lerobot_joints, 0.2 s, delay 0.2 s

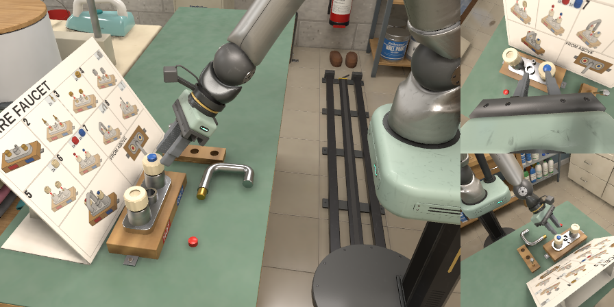R joints -29 26 -8 120 -43 -9 42, 572 227 139, 58 29 -76, 45 -89 0, 33. Torso joints 512. Camera 334 832 644, 14 -77 -62, -99 -17 -1
{"j1.pos": -29.1, "j2.pos": 26.4, "j3.pos": -8.3, "j4.pos": 119.8, "j5.pos": -43.4, "j6.pos": -8.7, "j7.pos": 41.5, "grip.pos": 30, "t1.pos": 512.0}

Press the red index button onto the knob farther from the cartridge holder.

{"j1.pos": -55.1, "j2.pos": 30.5, "j3.pos": -25.4, "j4.pos": 127.1, "j5.pos": -22.8, "j6.pos": -18.1, "j7.pos": 32.9, "grip.pos": 30, "t1.pos": 512.0}
